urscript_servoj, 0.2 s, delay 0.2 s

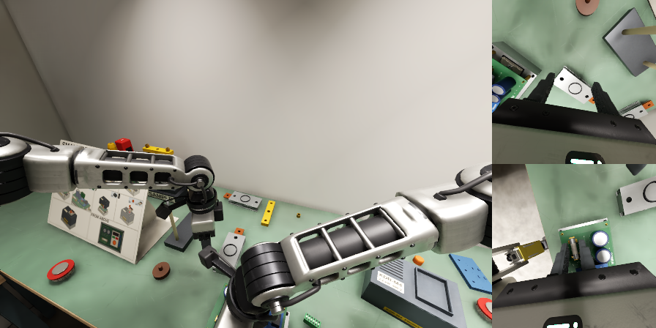R joints 91 8 -111 116 -110 54 34, 286 89 83, 5 34 -94, 99 -16 -1, 20. L joints 93 43 -107 102 -91 75 -10, 440 180 101, 0 -1 -100, 94 35 0, 71. Torso joints 426. Base. Camera 129 17 524, 85 17 -50, 19 -98 0
servoj([1.5857, 0.1354, -1.9378, 2.0231, -1.9197, 0.9355, 0.5950]) # right
rq_move(209) # right
servoj([1.6210, 0.7467, -1.8672, 1.7865, -1.5880, 1.3025, -0.1729]) # left
rq_move(91) # left
set_torso([0.426])
set_base([0.000, 0.000, 0.0000])

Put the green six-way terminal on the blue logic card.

servoj([1.6524, 0.1763, -1.8822, 2.0615, -1.8116, 0.9806, 0.5580]) # right
servoj([1.6204, 0.7458, -1.8674, 1.7858, -1.5883, 1.3023, -0.1727]) # left
